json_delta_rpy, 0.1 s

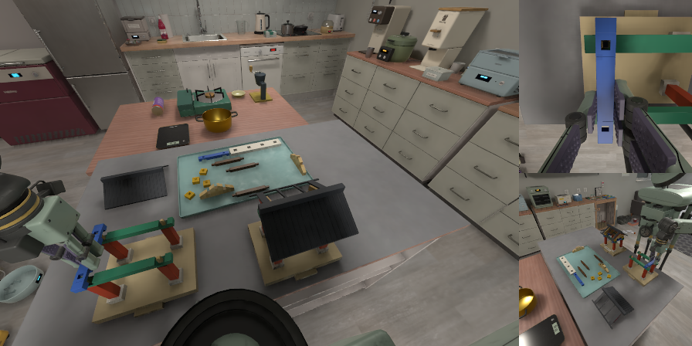R 472 257 965, -1 0 -100, -2 -100 0, 17. Base. Camera 234 -25 1334, 68 -21 -70, -30 -95 0

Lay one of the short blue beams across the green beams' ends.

{"arm": {"position": {"x": 0.0, "y": -0.1, "z": -2.3}, "grip": 0.08}}
